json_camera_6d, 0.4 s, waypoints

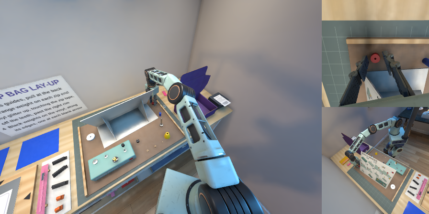R -68 -42 930, 0 66 75, 72 52 -46, 42. Base. Camera 1525, 0 -66 -75
{"arm": {"position": [-0.068, -0.042, 0.930], "rotation": [0.694, -0.540, 0.476, 0.720, 0.522, -0.457], "gripper": 0.042}, "base": [0.000, 0.000, 0.000]}

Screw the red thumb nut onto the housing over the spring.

{"arm": {"position": [-0.068, -0.042, 0.930], "rotation": [0.694, -0.540, 0.476, 0.720, 0.522, -0.457], "gripper": 0.014}, "base": [0.000, 0.000, 0.000]}
